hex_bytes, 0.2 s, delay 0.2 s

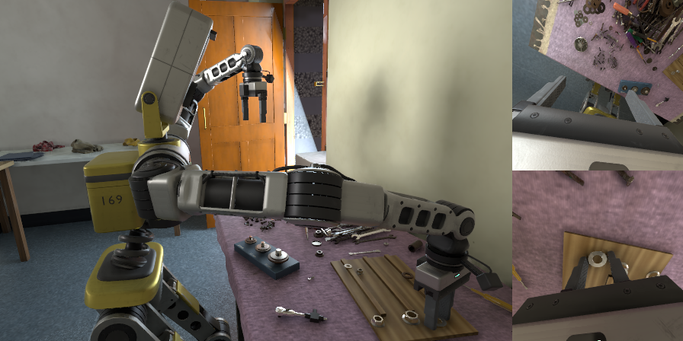R 343 452 531, 0 100 0, -85 0 -53, 37. L -11 100 1111, 0 100 0, 50 0 -87, 110. Base. Camera 472, -1 25 97, 100 4 0

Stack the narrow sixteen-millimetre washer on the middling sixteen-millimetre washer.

8008017B1800800800FFF800800800800800800000800800800
